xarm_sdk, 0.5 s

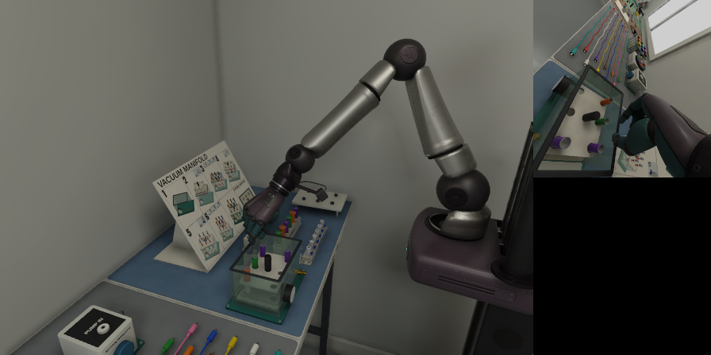R 510 242 142, 32 -2 -95, 15 99 3, 11, tips 16 29 124, 15 65 125, 7 43 68, -10 40 60, -22 40 55. Base. Camera 112 912 643, 44 -81 -39, -88 -48 -1
arm.set_servo_cartesian([509.7, 242.3, 141.7, 178.2, 18.9, 170.8])
arm.set_gripper_position(94)
arm.move_thumb(15.5, 28.8, 123.9)
arm.move_index(15.4, 65.3, 125.2)
arm.move_middle(6.8, 43.5, 67.8)
arm.move_ring(-10.1, 40.0, 60.4)
arm.move_little(-21.7, 40.0, 54.9)
base.move(0.0, 0.0, 0.0)

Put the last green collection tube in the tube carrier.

arm.set_servo_cartesian([548.8, 126.0, 171.1, 178.9, 11.1, 171.1])
arm.set_gripper_position(97)
arm.move_thumb(15.3, 28.9, 123.9)
arm.move_index(15.1, 65.4, 125.7)
arm.move_middle(5.9, 43.3, 71.8)
arm.move_ring(-10.0, 39.7, 66.0)
arm.move_little(-20.7, 38.0, 57.9)
base.move(-0.1, 0.0, 0.0)
